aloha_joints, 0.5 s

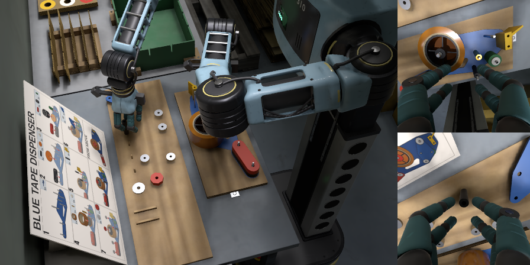R joints 79 22 -108 74 -94 66 -11, 513 -104 63, 0 0 -100, -42 -91 0, 25, tips 19 -21 131, 19 21 131, -19 20 131, -19 -20 131. L joints 82 -1 -106 108 -103 77 6, 263 -81 131, 0 0 -100, -26 -97 0, 40, tips 19 28 131, 19 -28 131, -19 -28 131, -19 28 131. Torso joints 831. Base. Camera 525 728 1063, -15 -59 -79, -97 26 -1
[1.437, -0.011, -1.855, 1.886, -1.793, 1.346, 0.110, 0.36, 0.019, 0.028, 0.131, 0.019, -0.028, 0.131, -0.019, -0.028, 0.131, -0.019, 0.028, 0.131, 1.373, 0.383, -1.879, 1.290, -1.647, 1.154, -0.186, 0.22, 0.019, -0.021, 0.131, 0.019, 0.021, 0.131, -0.019, 0.020, 0.131, -0.019, -0.020, 0.131, 0.831, 0.000, 0.000, 0.000]

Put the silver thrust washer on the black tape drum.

[1.437, -0.011, -1.855, 1.885, -1.793, 1.346, 0.109, 0.36, 0.019, 0.028, 0.131, 0.019, -0.028, 0.131, -0.019, -0.027, 0.131, -0.019, 0.027, 0.131, 1.374, 0.384, -1.879, 1.291, -1.647, 1.154, -0.186, 0.08, 0.019, -0.012, 0.131, 0.019, 0.011, 0.131, -0.019, 0.012, 0.131, -0.019, -0.012, 0.131, 0.831, 0.000, 0.000, 0.000]
